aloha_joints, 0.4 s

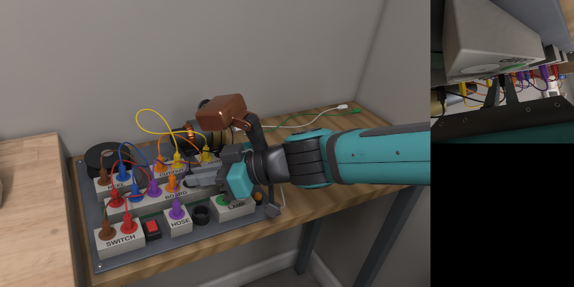R joints -24 -11 136 94 33 -114, 532 339 46, 43 78 -45, -88 48 0, 13. Camera 52 408 461, 80 -18 -57, -18 -98 5
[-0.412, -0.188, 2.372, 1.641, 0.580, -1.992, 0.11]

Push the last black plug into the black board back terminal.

[-0.410, -0.191, 2.370, 1.631, 0.581, -1.981, 0.21]
